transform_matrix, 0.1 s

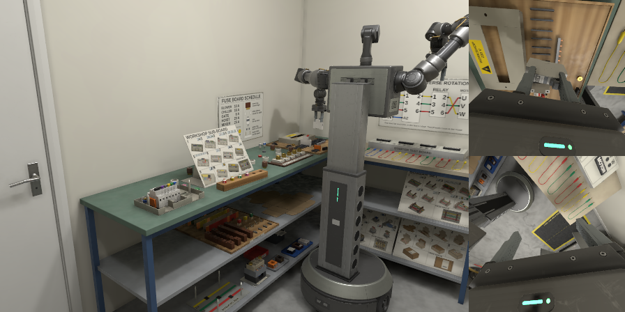R 419 -259 531, 0 0 -100, 90 -44 0, 110. L 518 558 191, 1 0 -100, -11 -99 0, 44. Base. Camera -1940 -898 635, 69 67 -25, 69 -72 -1
right matrix: 0.436 0.900 -0.004 0.419 0.900 -0.436 -0.001 -0.259 -0.002 -0.003 -1.000 0.531; gripper: 0.110
left matrix: 0.994 -0.112 0.008 0.518 -0.112 -0.994 0.004 0.558 0.007 -0.005 -1.000 0.191; gripper: 0.044
base: 0.000 0.000 0.000

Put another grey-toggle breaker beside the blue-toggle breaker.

right matrix: 0.436 0.900 -0.004 0.419 0.900 -0.436 0.000 -0.260 -0.001 -0.004 -1.000 0.531
left matrix: 0.904 -0.427 0.001 0.503 -0.427 -0.904 -0.003 0.517 0.002 0.002 -1.000 0.194; gripper: 0.034
